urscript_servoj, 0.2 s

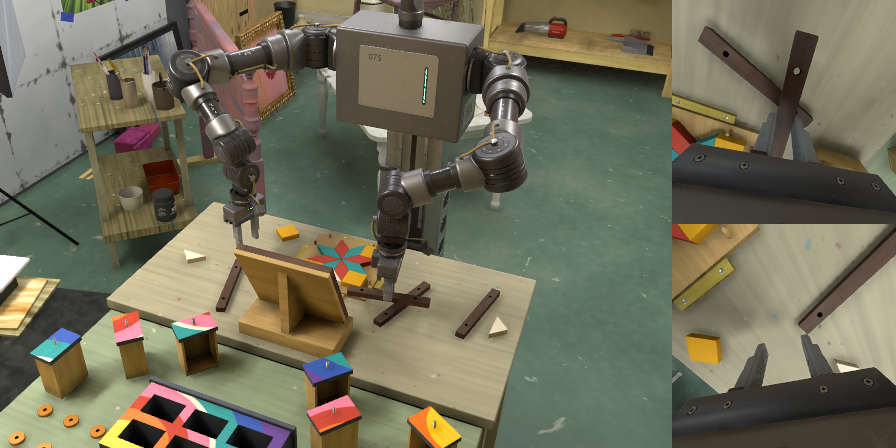R joints 91 40 -124 110 -58 -10 -95, 447 -297 888, -1 0 -100, 95 -30 -1, 47. L joints 83 17 -109 92 -69 -7 85, 505 134 888, 0 0 -100, 99 17 0, 22. Torso joints 825. Base. Camera 1756 539 1948, -77 -33 -55, -40 91 1
servoj([1.5899, 0.6938, -2.1646, 1.9284, -1.0126, -0.1721, -1.6584]) # right
rq_move(146) # right
servoj([1.4569, 0.2918, -1.9013, 1.6048, -1.2102, -0.1241, 1.4765]) # left
rq_move(205) # left
set_torso([0.825])
set_base([0.000, 0.000, 0.0000])

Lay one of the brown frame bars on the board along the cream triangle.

servoj([1.5955, 0.7957, -2.1577, 1.7607, -1.0078, -0.0771, -2.0411]) # right
servoj([1.4513, 0.1246, -1.9012, 1.5851, -1.2269, -0.1265, 1.5563]) # left
rq_move(219) # left
set_base([0.000, 0.000, 0.0001])
